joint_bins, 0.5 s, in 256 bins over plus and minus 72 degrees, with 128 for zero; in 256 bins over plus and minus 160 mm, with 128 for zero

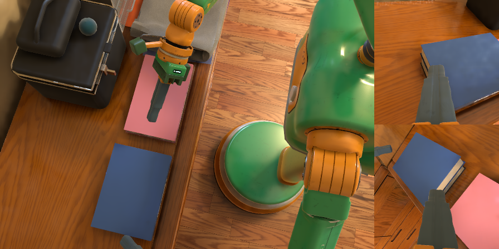R joints 69 23 -75 96 -100 49 39, 399 105 136, 16 75 -64, 52 -62 -59, 0. L joints -16 48 40 84 -81 71 -47, 388 379 98, 75 -41 -52, -33 -91 24, 0. Torso joints 743. Camera 277 305 879, 6 -26 -96, -97 -22 0

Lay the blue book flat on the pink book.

126 100 118 107 96 135 177 0 141 130 113 112 127 125 121 1 128
